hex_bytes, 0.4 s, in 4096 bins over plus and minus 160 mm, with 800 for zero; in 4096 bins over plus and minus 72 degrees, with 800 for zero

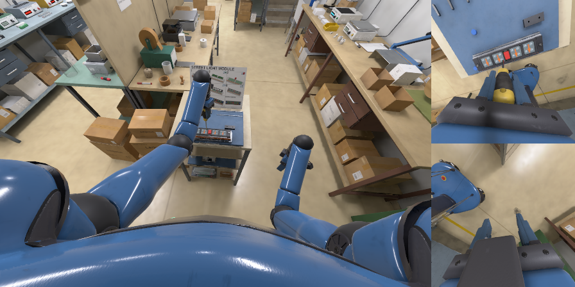R 376 747 333, 0 100 0, 64 0 77, 56. L -59 605 578, 0 100 0, 82 0 -57, 33. Base. Camera 845, 0 84 54, 100 0 0

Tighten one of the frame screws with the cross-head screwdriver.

80080080080080080066962B4027FF8008096A5FDD800800800
